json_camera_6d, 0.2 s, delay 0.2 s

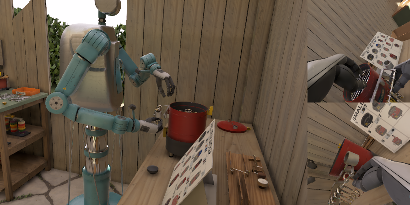R 23 88 1235, 43 -30 85, 80 56 -20, 1, tips 15 39 124, 21 56 125, 4 55 125. L 64 -42 1241, 19 98 2, -66 11 75, 21, tips 15 -29 125, 21 -64 125, 4 -65 125. Base. Camera 1401, 6 -96 -27
{"right": {"position": [0.023, 0.088, 1.235], "rotation": [0.419, -0.770, -0.482, 0.802, 0.563, -0.202], "gripper": 0.001, "thumb": [0.015, 0.039, 0.124], "index": [0.021, 0.056, 0.125], "middle": [0.004, 0.055, 0.125]}, "left": {"position": [0.064, -0.042, 1.241], "rotation": [-0.730, 0.154, -0.666, -0.657, 0.109, 0.746], "gripper": 0.021, "thumb": [0.015, -0.029, 0.125], "index": [0.021, -0.064, 0.125], "middle": [0.004, -0.065, 0.125]}, "base": [0.000, 0.000, 0.000]}

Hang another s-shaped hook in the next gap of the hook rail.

{"right": {"position": [0.022, 0.070, 1.230], "rotation": [0.342, -0.771, -0.537, 0.792, 0.544, -0.277], "gripper": 0.000, "thumb": [0.016, 0.042, 0.123], "index": [0.020, 0.054, 0.125], "middle": [0.004, 0.054, 0.125]}, "left": {"position": [0.064, -0.042, 1.240], "rotation": [-0.730, 0.154, -0.665, -0.657, 0.110, 0.746], "gripper": 0.021, "thumb": [0.015, -0.029, 0.124], "index": [0.021, -0.064, 0.125], "middle": [0.004, -0.065, 0.125]}, "base": [0.000, 0.000, 0.000]}
